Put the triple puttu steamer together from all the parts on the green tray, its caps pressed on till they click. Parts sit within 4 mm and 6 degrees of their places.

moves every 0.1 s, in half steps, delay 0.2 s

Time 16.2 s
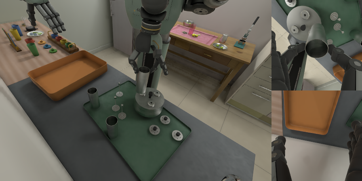C546 R406556399500600499592500462126t500425645i523574647m500574647r477574647e409467474 L518574353500600500401500485040t500530644i523415643m500472646r477415643e588480351

L573528529e558516502
L550540521e534524493
L528546511e512526488
L511542505e498524486
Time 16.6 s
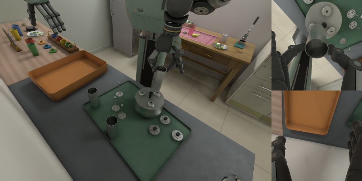C546 R406556399500600499592500462126t500425645i523574647m500574647r477574647e409467474 L536578360500600500401500485040t500530644i523415643m500472646r477415643e605479354

L505524502e493514490
L503506503e497504497
Le498500499
hold
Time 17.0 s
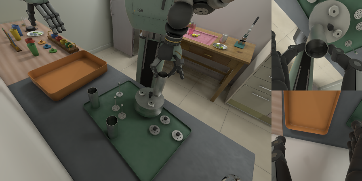C546 R406556399500600500592500462126t500425645i523574647m500574647r477574647e409467474 L539586360500600501401501485040t500530644i523415643m500472646r477415643e606484352

hold
L498502499501500498500
L498506499502500495500
L500512500
